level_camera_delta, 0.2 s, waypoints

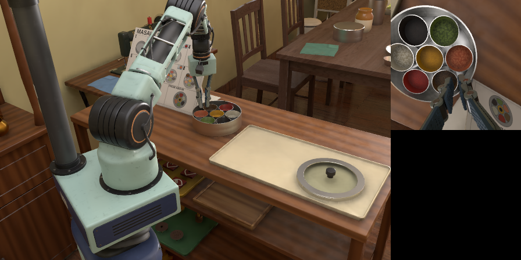R -9 693 1369, -1 100 0, -99 -1 -16, 12. Base. Camera 1617, -3 51 86, 100 6 0

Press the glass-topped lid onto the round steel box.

R501474500500500500500 B500500500
